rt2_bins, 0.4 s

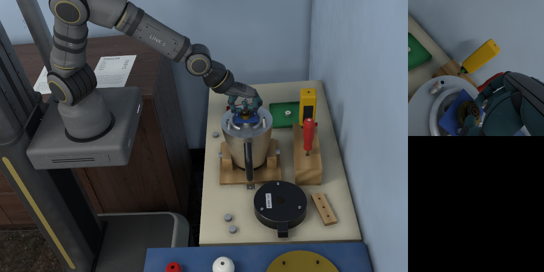R 518 -21 198, 0 0 -100, 100 1 0, 9, tips 14 23 90, 15 53 91, 5 37 59. Base. Camera 550 -928 952, -13 73 -67, 99 6 -13

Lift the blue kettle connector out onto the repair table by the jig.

0 128 127 134 128 128 128 255 128 124 130 127 131 131 128 128 125 128 128 128
